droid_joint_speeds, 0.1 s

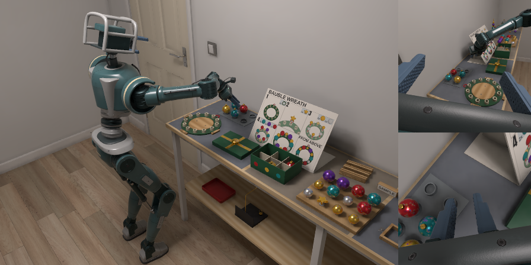R joints 98 42 -109 95 -127 79 100, 593 -289 978, 51 -41 -76, -62 -78 0, 26. L joints 15 45 44 132 -62 80 -30, 324 264 1253, 51 -86 -7, -83 -46 -32, 110. Torso joints 408. Base. Camera -605 -1640 1915, 48 70 -53, 80 -59 -6

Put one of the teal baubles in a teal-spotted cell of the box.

[-0.14, -0.67, 0.15, -0.40, 0.10, 0.22, 0.18, 0.77, 0.00, 0.00, 0.00, 0.00, 0.00, 0.00, 0.00, 0.00, 0.000, 0.000, 0.000, 0.00]
